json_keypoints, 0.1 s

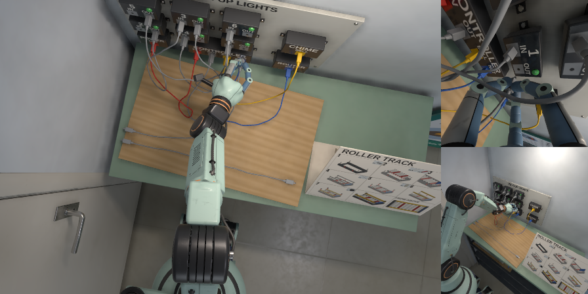R 675 5 1081, 90 -21 -38, 14 -69 71, 4, tips 0 -14 146, 2 2 140, -10 9 146. Base. Camera 347 27 2015, 8 -1 -100, 17 -98 2
{"arm": {"points": [567.4, 30.9, 1127.1, 673.7, 13.6, 1072.8, 676.9, -3.0, 1089.6], "thumb": [0.0, -13.6, 146.3], "index": [1.7, 1.5, 140.2], "middle": [-10.4, 9.2, 146.0]}, "base": [0.0, 0.0, 0.000]}

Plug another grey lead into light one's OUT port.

{"arm": {"points": [579.0, 25.1, 1123.8, 686.3, 10.7, 1071.1, 689.6, -3.0, 1085.4], "thumb": [0.0, 3.6, 137.2], "index": [-5.4, -3.8, 134.8], "middle": [9.4, -5.6, 132.0]}, "base": [0.1, 0.0, 0.000]}
